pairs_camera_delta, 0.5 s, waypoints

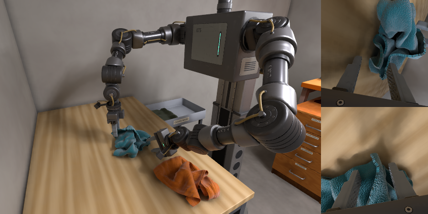R -220 122 896, 0 92 39, -2 -39 92, 47. L -40 174 825, -64 26 72, -39 -92 -2, 42. Base. Camera 1320, 0 -92 -39

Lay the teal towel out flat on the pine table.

R: position x=+0 y=+16 z=+6 rotation rx=-0.2 ry=+0.5 rz=+0.1 | L: position x=-21 y=-7 z=+16 rotation rx=-0.5 ry=+0.1 rz=-0.5 | base forward=+0 left=+0 turn_left=+0.0
